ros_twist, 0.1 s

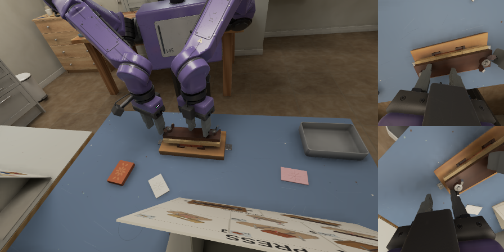R 497 -108 82, 0 0 -100, 60 80 0, 46. L 528 39 83, 0 0 -100, -60 -80 0, 46. Base. Camera 953 61 508, -72 -9 -69, 1 99 -14

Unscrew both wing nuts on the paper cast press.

right_twist: {linear: {x: 0.033, y: 0.081, z: 0.003}, angular: {x: 0.00, y: 0.00, z: 0.00}}
right_gripper: {position: 0.046}
left_twist: {linear: {x: 0.026, y: 0.072, z: -0.003}, angular: {x: 0.00, y: 0.00, z: 0.00}}
left_gripper: {position: 0.046}
cmd_vel: {linear: {x: 0.001, y: 0.000}, angular: {z: -0.01}}
